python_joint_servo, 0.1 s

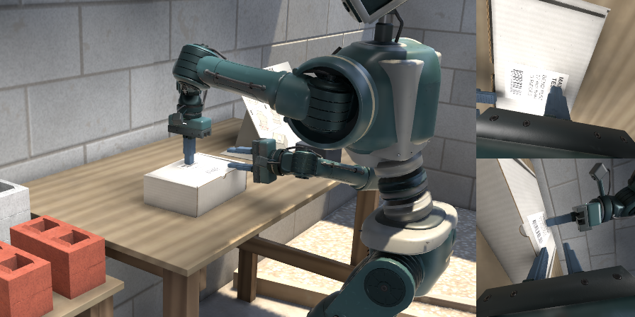R joints 4 18 -59 121 -62 -66 -21, 423 -42 894, 99 2 -10, 10 -2 99, 30. L joints 98 2 -116 62 -70 71 -34, 537 -3 876, 0 0 -100, 100 2 0, 0. Torso joints 367. Base. Camera -424 1324 1398, 50 -82 -30, -85 -53 4
right.servo_j([0.074, 0.308, -1.027, 2.118, -1.073, -1.151, -0.367])
right.gripper.move(0.030)
left.servo_j([1.708, 0.035, -2.033, 1.089, -1.219, 1.240, -0.585])
left.gripper.move(0.000)
torso.move(0.367)
base.move(0.000, 0.000, 0.000)

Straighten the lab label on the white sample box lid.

right.servo_j([0.053, 0.448, -0.945, 2.206, -0.992, -1.108, -0.344])
left.servo_j([1.744, 0.074, -2.035, 1.219, -1.230, 1.218, -0.505])
